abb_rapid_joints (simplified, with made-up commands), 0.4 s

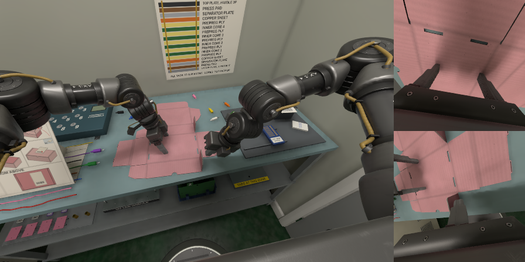R joints 102 33 -108 134 -56 -19 10, 442 -116 67, 27 36 -90, -3 -93 -38, 0. L joints 95 13 -109 84 -59 13 70, 563 52 17, -2 -26 -97, 100 -7 0, 90. Torso joints 703. Base. Head -10 47. Camera 126 -14 539, 67 -12 -73, -17 -98 0
T_ROB_R: MoveAbsJ [101.8,32.8,-108.1,133.6,-55.7,-19.2,10.3], v10, fine, tool0;
T_ROB_R: g_MoveTo 0.0;
T_ROB_L: MoveAbsJ [95.5,13.2,-108.7,84.2,-59.1,12.6,69.7], v10, fine, tool0;
T_ROB_L: g_MoveTo 89.8;
Set_torso [703.2];
Set_base [0.0,0.0,0.0];
Set_head [-10.0,47.0];

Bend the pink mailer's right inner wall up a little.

T_ROB_R: MoveAbsJ [102.9,34.8,-109.1,125.1,-58.1,-8.3,2.3], v100, fine, tool0;
T_ROB_L: MoveAbsJ [94.5,12.9,-109.0,83.5,-58.5,12.0,69.5], v20, fine, tool0;
T_ROB_L: g_MoveTo 90.0;
